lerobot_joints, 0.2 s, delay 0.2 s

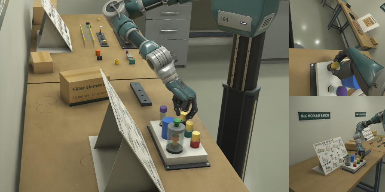R joints 53 52 -91 120 -101 46 138, 313 -35 87, 1 0 -100, -21 98 0, 22, tips 15 28 124, 24 66 125, 7 66 126, -10 43 56, -22 42 51. Torso joints 840. Base. Camera 1503 671 803, -72 -54 -43, -61 79 5
{"j1.pos": 53.3, "j2.pos": 52.0, "j3.pos": -90.5, "j4.pos": 120.5, "j5.pos": -101.3, "j6.pos": 46.2, "j7.pos": 138.2, "grip.pos": 23, "thumb_x.pos": 15.1, "thumb_y.pos": 28.4, "thumb_z.pos": 124.1, "index_x.pos": 23.8, "index_y.pos": 65.6, "index_z.pos": 125.3, "middle_x.pos": 6.6, "middle_y.pos": 66.1, "middle_z.pos": 125.6, "ring_x.pos": -10.0, "ring_y.pos": 43.0, "ring_z.pos": 55.8, "little_x.pos": -21.7, "little_y.pos": 41.6, "little_z.pos": 51.1, "t1.pos": 839.8, "forward.pos": 0.0, "left.pos": 0.0, "turn_left.pos": 0.0}

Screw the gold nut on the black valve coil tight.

{"j1.pos": 61.5, "j2.pos": 37.2, "j3.pos": -94.0, "j4.pos": 107.0, "j5.pos": -81.2, "j6.pos": 73.9, "j7.pos": 89.9, "grip.pos": 26, "thumb_x.pos": 15.7, "thumb_y.pos": 26.7, "thumb_z.pos": 124.1, "index_x.pos": 23.8, "index_y.pos": 66.2, "index_z.pos": 125.3, "middle_x.pos": 6.6, "middle_y.pos": 67.5, "middle_z.pos": 125.6, "ring_x.pos": -10.4, "ring_y.pos": 42.7, "ring_z.pos": 55.7, "little_x.pos": -21.3, "little_y.pos": 41.6, "little_z.pos": 51.1, "t1.pos": 839.7, "forward.pos": 0.0, "left.pos": -0.2, "turn_left.pos": 0.0}
